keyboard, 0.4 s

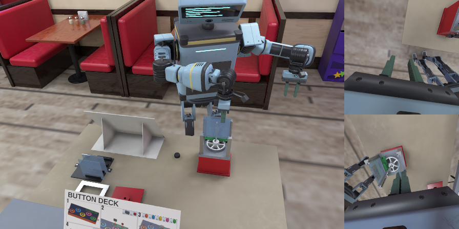R 199 712 938, 0 100 1, -23 0 -97, 2. L 588 729 1157, -5 99 -16, -96 0 29, 36. Base. Camera 1074, -3 58 81, 100 5 0

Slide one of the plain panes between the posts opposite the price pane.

R> a1 f5 w3 x2
